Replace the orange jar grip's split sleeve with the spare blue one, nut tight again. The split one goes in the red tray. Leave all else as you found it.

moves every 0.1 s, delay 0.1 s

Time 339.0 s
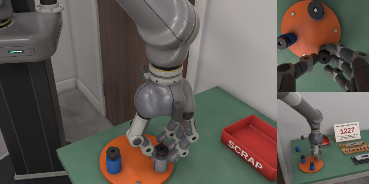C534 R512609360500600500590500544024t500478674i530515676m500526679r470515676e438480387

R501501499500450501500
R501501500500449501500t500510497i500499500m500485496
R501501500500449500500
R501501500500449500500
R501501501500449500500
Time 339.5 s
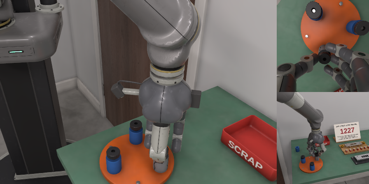C534 R513609360500600500511500599024t500479675i530514676m500527679r470514676e434484380

R500502501500450501500e488515479
R500501501500463501500e487517478
R499501500501484500500
hold
hold
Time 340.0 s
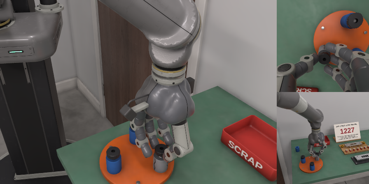C534 R513609360500600500441500581024t500479675i530513676m500526679r470514676e429490371

R498501501500502500500t500507498m500489497r500499500
R498501502500504500500t500502499m500497499r500499500
R498501502500508500500t500499500i500501500m500501500r500501500
R498501501500513500500t500498500i500503500m500503500r500503500
R498501501500524501500t500497500i500504500m500504500r500505500
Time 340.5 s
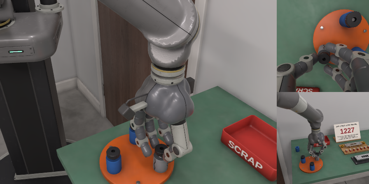C534 R513609360501600500446500584026t500477675i530514676m500527679r470514676e429489372

R499501501500535501500t500496500i500506501m500505500r500507501
R500500501500544500500t500493500i500510501m500502499r500510501e514485521
R500500500500549500500t500493500i500510501m500499499r500509501e517482527
R501498500499551500500t500497500m500498499r500507501
R500499500500552500500i500504501m500498500
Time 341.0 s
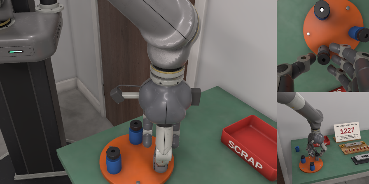C534 R513610360500600500514500599037t500470675i530524677m500531678r470524677e434484380

R499499500500551499500
R500500500500551500500m500499500
R500500500500551500500
R500500500500553500500
R499499501500553500500
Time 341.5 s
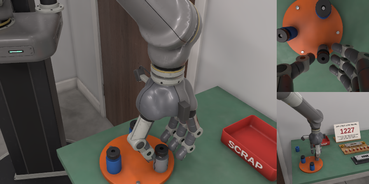C534 R513610360500600500591500541036t500469676i530528678m500529678r470528678e439480387

R500499500500553500500
R500500500500553500500
R500500500500554500500
R500500500500554500500
R500500500500554500500
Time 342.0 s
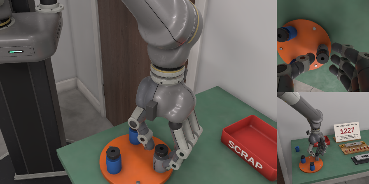C534 R513610360500600500581500441036t500469676i530528678m500529678r470528678e444478395

R500500500500554500500
R500499500500554500500
R500499500499555500500
R500500500499556500500
R500500501500557500500
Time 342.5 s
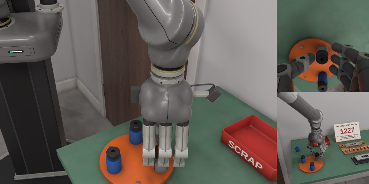C534 R513610360500600500488500401036t500469676i530528678m500529678r470528678e450477404

R500500501500556500500
R500500500500556500500
R500500500500556500500
R499500500500556500500
R499500500500556500500
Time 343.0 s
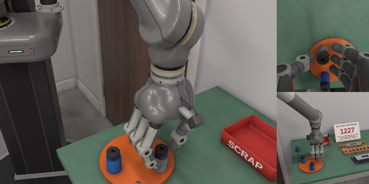C534 R513610360500600500406500467036t500469676i530528678m500529678r470528678e457478413

R500500500500552500500
R501499500500532500500
R500500500499510500500
hold
hold
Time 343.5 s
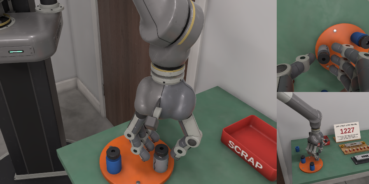C534 R513609360501600500408500538036t500469676i530528678m500529678r470528678e461480420

R501499500t500503500i500496500m500495500r500497500
R501500499500498501500t500510500i500495500m500489500r500490500
R501500499i500495500m500494500
R501500500500497500500t500504500i500495500m500500499r500496500
R501500500500495499500t500499500i500495500r500497500
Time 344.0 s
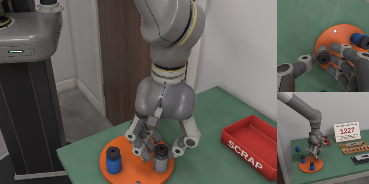C534 R513610360499600500407500536027t500476676i530524678m500525679r470521678e461481420

R500500500500492500500t500502500i500499500m500495499r500499500
R500500500500484500500t500507498i500499499m500492498r500498499
R500500500500475500500t500511497i500498499m500490498r500496499
R500500500500463500500t500511496i500497499r500496499
R499500500500452500500t500511496i500497499m500489497r500496499
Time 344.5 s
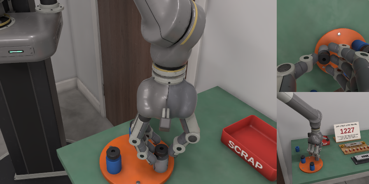C534 R513610360500600500401500511025t500478676i530520677m500526679r470517677e460480417

R498499500500448500500i500497499
R498500500500448500500
R498500500500448500500
R498499499501448500500
R498500499501448500500
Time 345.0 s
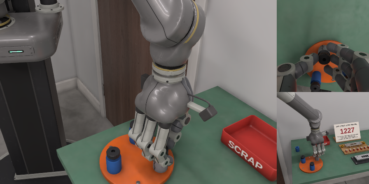C534 R513610361500600500436500423024t500478675i530516676m500526679r470514676e454478409

R498500498500448500500
R498499498500448500500
R498500498500448500500
R498500497500448500500
R499500497500448500500
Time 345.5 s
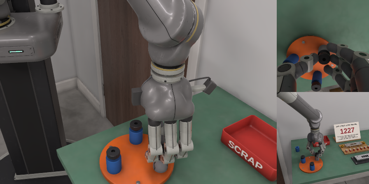C534 R513610361500600500532500405024t500478675i530516676m500526678r470514676e448477401

R499500497500448500500
R499500497500448500500
R500500497500448500500
R500500497500448500500
R500500497500448500500
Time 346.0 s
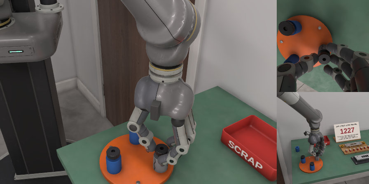C534 R512609361500600500597500477024t500478675i530516676m500526679r470514676e442478393

R501500498500448500500
R501500498500448501500
R501500498500448501500
R501501499501448500500t500509497m500487497
R501501499501448500500
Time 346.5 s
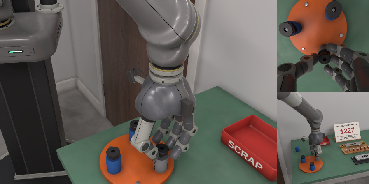C534 R512609360500600500570500571024t500479675i530516676m500527679r470514676e437481385

R501500500500448500500
R501501500500448500500
R501501500500449500500
R501501501500453500500
R500500501500470500500
